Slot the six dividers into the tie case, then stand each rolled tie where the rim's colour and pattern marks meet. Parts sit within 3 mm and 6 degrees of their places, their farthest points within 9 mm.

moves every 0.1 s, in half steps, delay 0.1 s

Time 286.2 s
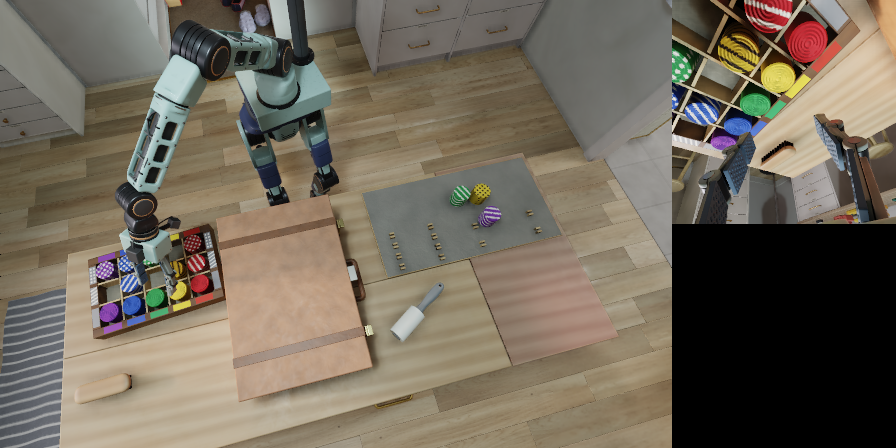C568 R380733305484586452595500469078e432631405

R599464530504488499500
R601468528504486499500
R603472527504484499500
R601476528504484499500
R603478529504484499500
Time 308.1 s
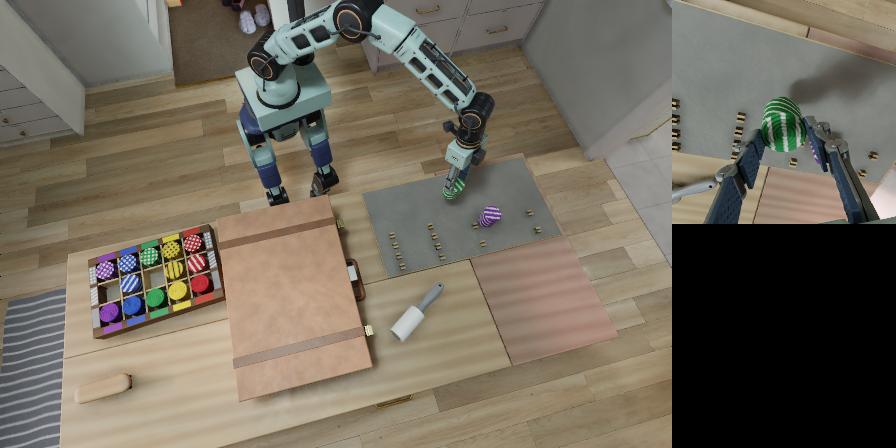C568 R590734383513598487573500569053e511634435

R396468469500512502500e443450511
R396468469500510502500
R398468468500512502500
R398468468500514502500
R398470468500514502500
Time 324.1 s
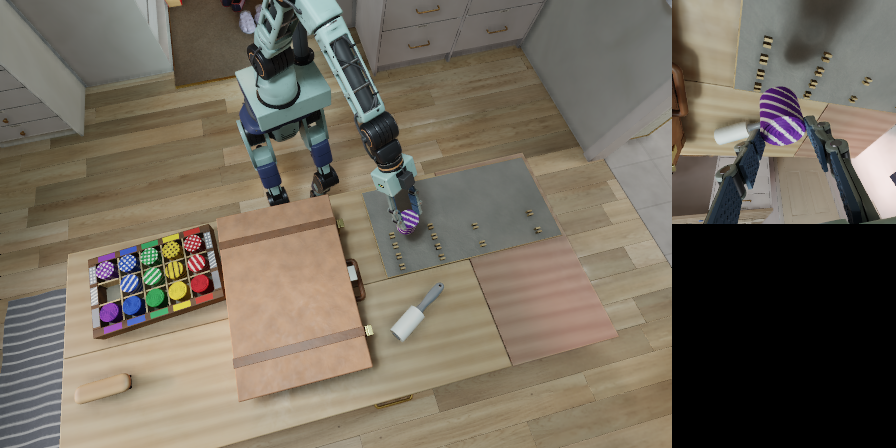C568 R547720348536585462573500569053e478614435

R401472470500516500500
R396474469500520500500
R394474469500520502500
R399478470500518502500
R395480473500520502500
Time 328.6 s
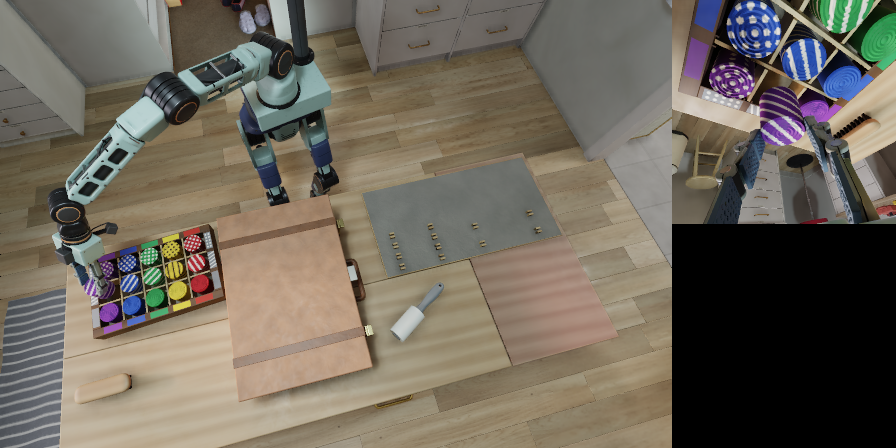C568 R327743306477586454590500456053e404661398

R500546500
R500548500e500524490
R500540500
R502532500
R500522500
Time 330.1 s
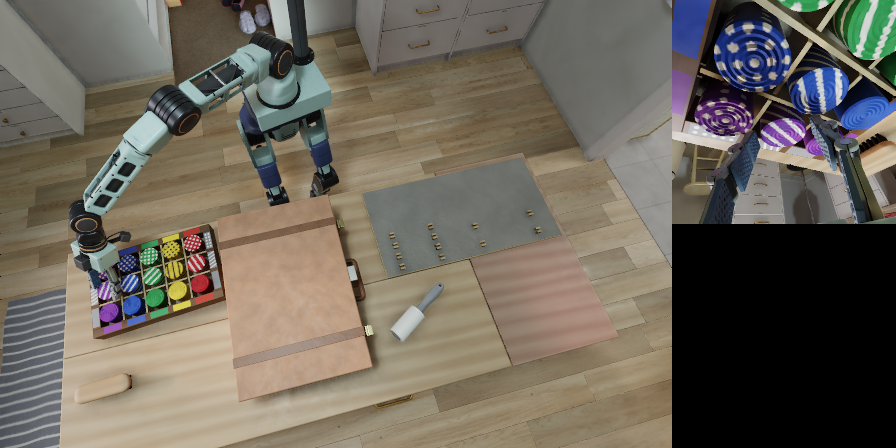C568 R327759306477585453590500456067e403668395

R503456503
R505440511
R512430524502500500513
R522426540
R529432555
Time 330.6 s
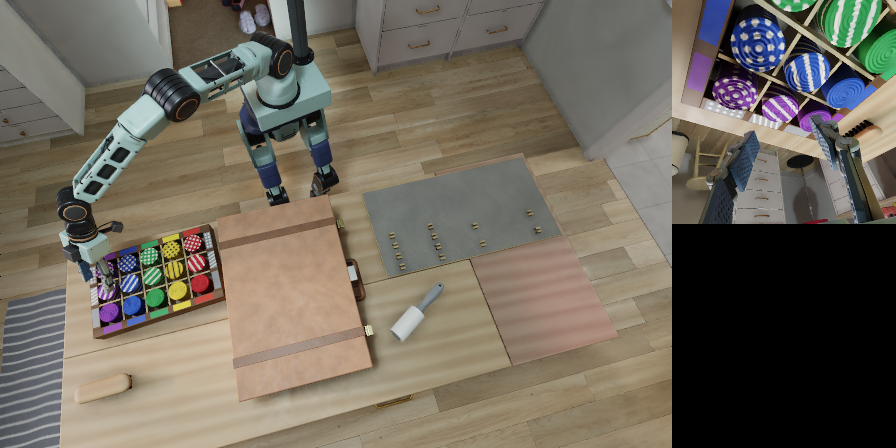C568 R329744310477586454590501456071e406658398

R533440562
R535450564
R535456564
R529466555
R520476541
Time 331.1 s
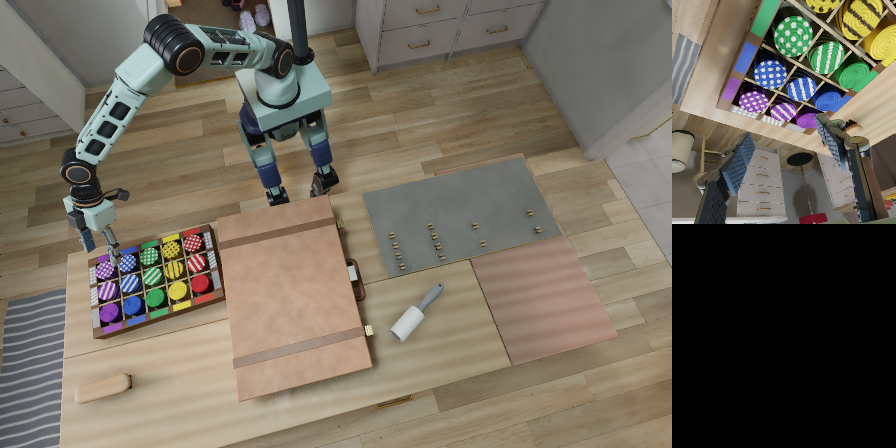C568 R338729327476585453590501456080e415635409

R512488524
R504496509
hold
hold
hold
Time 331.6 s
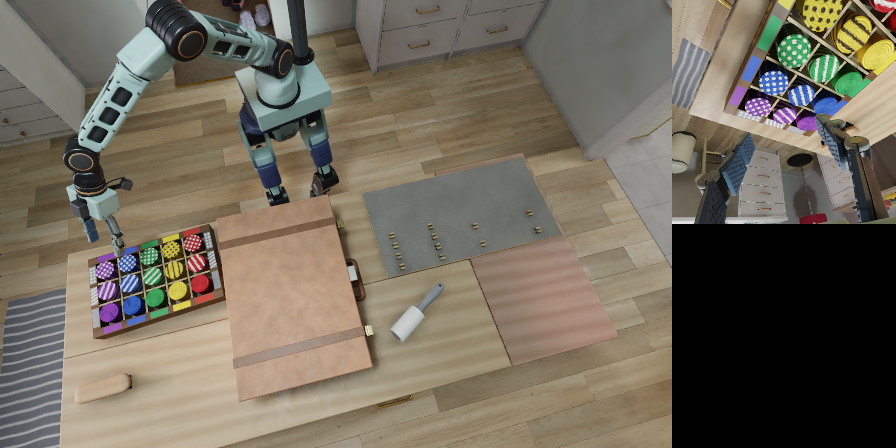C568 R340726331477586454590501456080e418629414

hold
hold
hold
hold
hold
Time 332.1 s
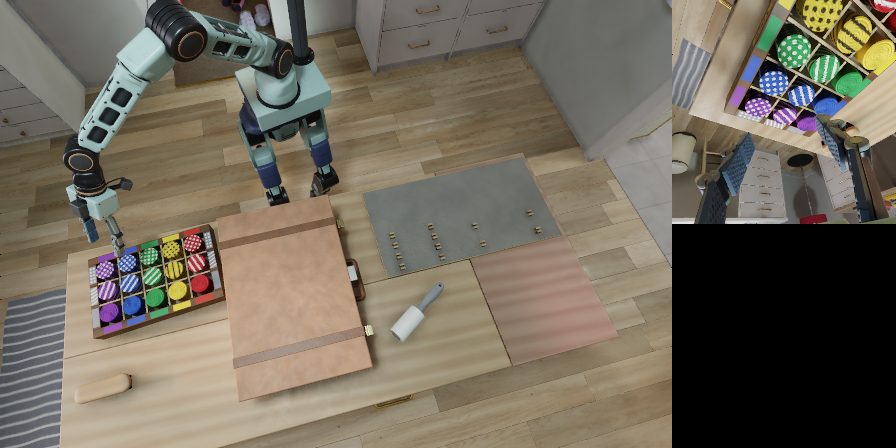C568 R340726331477586454590501456080e418629414

hold
hold
hold
hold
hold
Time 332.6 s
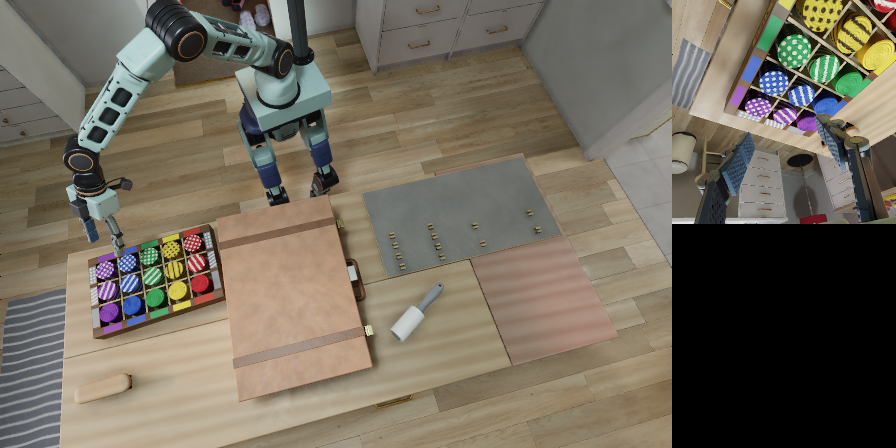C568 R340726331477586454590501456080e418629414

done
